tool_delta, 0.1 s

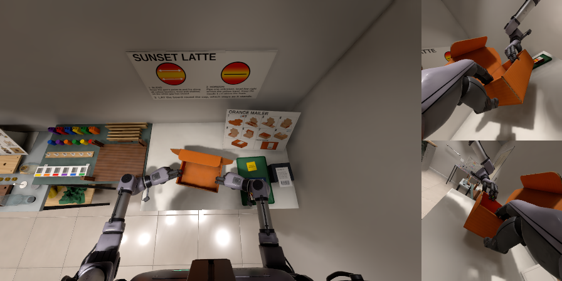R 67 859 75, -42 90 12, -85 -44 29, 35, tips 16 31 123, 24 83 126, 5 78 128, -12 43 55, -28 41 51. L -195 847 112, 59 77 24, -71 64 -30, 35, tips 12 -30 123, 23 -75 126, 5 -85 130, -12 -44 55, -28 -40 51. Base. Camera 976, 0 93 36, 100 0 0

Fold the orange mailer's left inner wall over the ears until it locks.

R505500505496499504472t499496501i497469495m500474489r500499502l500499501 L486507491502496497466t500500500i498527492m500542482r500501501l500500500 B500500500
